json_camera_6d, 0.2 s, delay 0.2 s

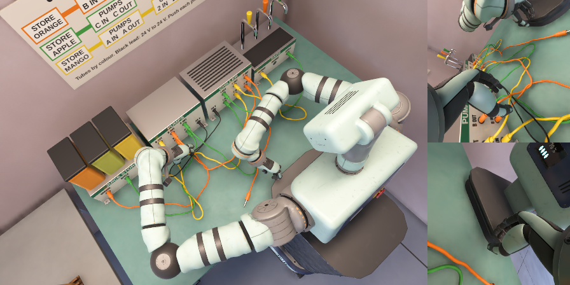R 210 114 1053, 9 47 88, 90 33 -27, 20, tips 12 23 104, 17 55 105, 3 55 105. L -106 56 1033, 4 30 95, -77 62 -16, 39, tips 12 -13 104, 18 -65 105, 4 -65 105. Base. Camera 1104, -10 -39 -92
{"right": {"position": [0.210, 0.114, 1.053], "rotation": [0.419, -0.819, 0.392, 0.904, 0.334, -0.267], "gripper": 0.020, "thumb": [0.012, 0.023, 0.104], "index": [0.017, 0.055, 0.105], "middle": [0.003, 0.055, 0.105]}, "left": {"position": [-0.106, 0.056, 1.033], "rotation": [0.637, 0.728, -0.252, -0.770, 0.618, -0.162], "gripper": 0.039, "thumb": [0.012, -0.013, 0.104], "index": [0.018, -0.065, 0.105], "middle": [0.004, -0.065, 0.105]}, "base": [0.000, 0.000, 0.000]}

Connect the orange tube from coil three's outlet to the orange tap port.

{"right": {"position": [0.208, 0.123, 1.058], "rotation": [0.397, -0.825, 0.403, 0.914, 0.319, -0.249], "gripper": 0.020, "thumb": [0.012, 0.023, 0.104], "index": [0.017, 0.056, 0.105], "middle": [0.003, 0.056, 0.106]}, "left": {"position": [-0.106, 0.055, 1.033], "rotation": [0.637, 0.728, -0.251, -0.770, 0.617, -0.163], "gripper": 0.039, "thumb": [0.012, -0.014, 0.104], "index": [0.018, -0.065, 0.105], "middle": [0.004, -0.065, 0.105]}, "base": [0.000, 0.000, 0.000]}
